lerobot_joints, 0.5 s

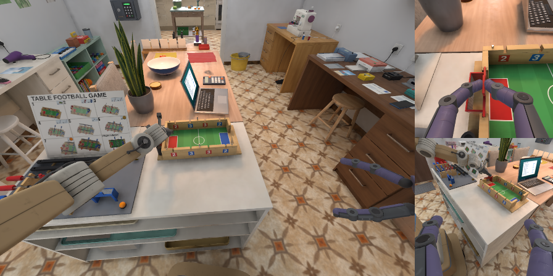R joints -12 58 38 134 -71 22 156, 320 -272 321, 42 79 -46, 89 -45 3, 126, tips 0 -74 146, 0 74 147. L joints 47 15 -49 50 2 -47 147, 669 298 95, 74 23 -63, 26 -96 -4, 0, tips 0 7 145, 0 -7 146. Torso joints 529. Base. Head 7 45. Camera 100 8 652, 70 9 -71, 12 -99 0
{"right_j1.pos": -12.0, "right_j2.pos": 58.5, "right_j3.pos": 38.1, "right_j4.pos": 133.6, "right_j5.pos": -70.6, "right_j6.pos": 22.3, "right_j7.pos": 155.6, "right_grip.pos": 100, "right_thumb_x.pos": 0.0, "right_thumb_y.pos": -74.4, "right_thumb_z.pos": 146.1, "right_index_x.pos": 0.0, "right_index_y.pos": 73.6, "right_index_z.pos": 146.7, "left_j1.pos": 47.3, "left_j2.pos": 14.7, "left_j3.pos": -49.3, "left_j4.pos": 50.4, "left_j5.pos": 1.9, "left_j6.pos": -47.1, "left_j7.pos": 146.7, "left_grip.pos": 0, "left_thumb_x.pos": 0.0, "left_thumb_y.pos": 7.1, "left_thumb_z.pos": 144.8, "left_index_x.pos": 0.0, "left_index_y.pos": -6.6, "left_index_z.pos": 145.9, "t1.pos": 529.5, "forward.pos": 0.0, "left.pos": 0.0, "turn_left.pos": 0.0, "pan.pos": 7.0, "tilt.pos": 44.8}

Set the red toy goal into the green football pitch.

{"right_j1.pos": -11.9, "right_j2.pos": 58.5, "right_j3.pos": 37.9, "right_j4.pos": 133.5, "right_j5.pos": -70.5, "right_j6.pos": 22.2, "right_j7.pos": 155.7, "right_grip.pos": 100, "right_thumb_x.pos": 0.0, "right_thumb_y.pos": -74.4, "right_thumb_z.pos": 146.1, "right_index_x.pos": 0.0, "right_index_y.pos": 73.6, "right_index_z.pos": 146.8, "left_j1.pos": 47.2, "left_j2.pos": 14.0, "left_j3.pos": -49.7, "left_j4.pos": 48.3, "left_j5.pos": 2.7, "left_j6.pos": -45.5, "left_j7.pos": 146.6, "left_grip.pos": 1, "left_thumb_x.pos": 0.0, "left_thumb_y.pos": 10.6, "left_thumb_z.pos": 145.1, "left_index_x.pos": 0.0, "left_index_y.pos": -10.1, "left_index_z.pos": 146.3, "t1.pos": 529.4, "forward.pos": 0.1, "left.pos": -0.1, "turn_left.pos": 0.0, "pan.pos": 7.0, "tilt.pos": 44.8}
